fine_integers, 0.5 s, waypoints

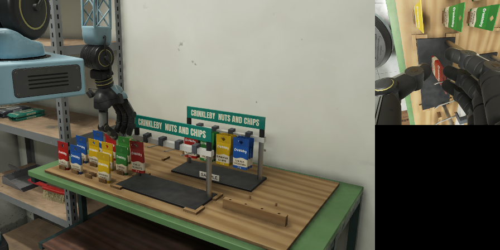R 462 282 223, 27 7 -96, 93 24 27, 18, tips 0 -22 176, 30 19 178, 0 19 178, -30 19 178. Camera -186 -925 614, 60 75 -26, 78 -62 0
46201,28162,22252,18139,23317,3277,1778,0,-2175,17597,3034,1937,17795,0,1933,17811,-3034,1927,17827

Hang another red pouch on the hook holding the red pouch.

39683,46443,19867,17966,23973,2661,1844,0,-2201,17592,3034,2000,17791,0,1978,17825,-3034,1999,17822
